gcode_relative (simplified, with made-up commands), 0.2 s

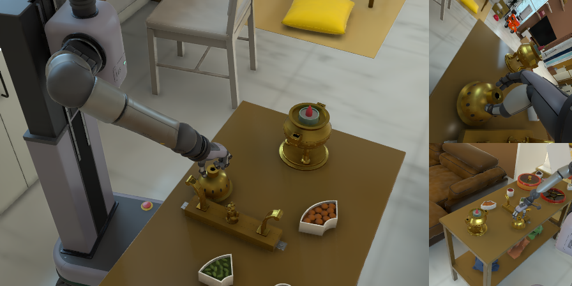R 431 -180 77, 0 0 -100, 65 76 0, 43, tips 13 11 105, 20 67 105, 6 67 105, -8 34 56. Base. Camera 670 -1101 1071, -18 70 -69, 97 24 -1

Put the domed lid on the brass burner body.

G91 G1 X0.0 Y0.0 Z0.0 A0.0 B0.0 C0.0 S32.2
M100 (thumb) -0.1 6.2 0.0
M100 (index) 0.0 -5.1 0.0
M100 (middle) 0.0 -5.1 0.0
